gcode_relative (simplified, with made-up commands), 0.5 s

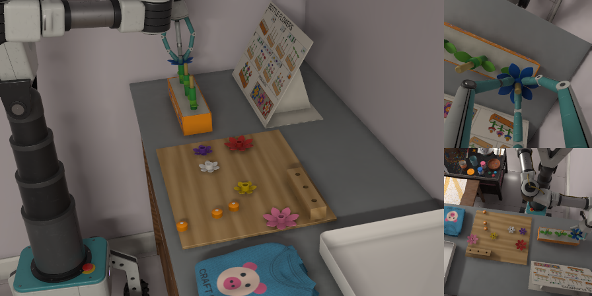R 461 293 952, 0 2 -100, 2 100 2, 16, tips 0 -15 198, 12 8 199, -13 7 199. Base. Camera 402 -1555 1709, 8 85 -52, 99 -13 -5

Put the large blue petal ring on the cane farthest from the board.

G91 G1 X0.0 Y0.1 Z6.6 A0.0 B0.0 C0.0 S23.0
M100 (thumb) 0.0 -13.1 3.2
M100 (index) 17.4 7.8 5.4
M100 (middle) -18.2 9.6 5.6
